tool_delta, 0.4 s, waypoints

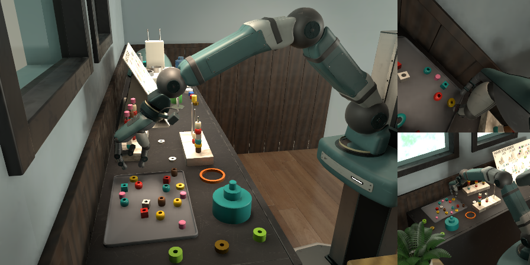R -173 401 738, 1 100 0, -98 1 -19, 15, tips 15 26 124, 16 68 125, 6 43 74. Base. Camera 454, 0 39 92, 100 0 0

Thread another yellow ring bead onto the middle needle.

R502503534499500499499t500500500i500500500m500500500
